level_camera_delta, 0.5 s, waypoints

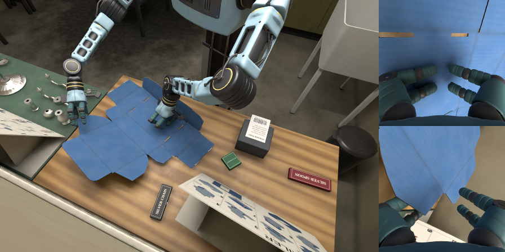R -420 682 444, 14 53 -84, 33 -82 -46, 58, tips 19 -38 119, 19 37 119, -19 37 119, -19 -37 119. L -121 776 500, -31 91 -27, -60 -41 -69, 17, tips 19 18 109, 19 -14 106, -19 -16 107, -19 18 109. Base. Camera 776, 0 84 54, 100 0 0

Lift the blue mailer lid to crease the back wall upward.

R546445541498459541498t500502499i500500501m500500500r500500500 L501504500500500500507t500500500i500493507m500494504r500500500 B500500500
